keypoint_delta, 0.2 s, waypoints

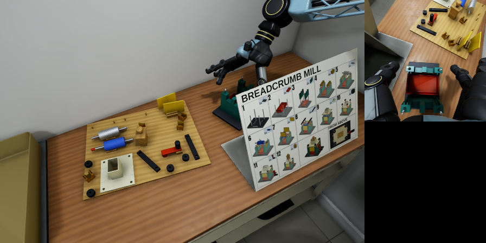R 160 504 602, -47 78 -42, -68 -2 74, 130, tips 0 -78 176, 30 124 157, 0 76 178, -30 122 159. Base. Camera 653, -6 74 67, 100 8 0

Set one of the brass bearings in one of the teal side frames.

R500489500503500497497500503t500500500i500500500m500501501r500503498
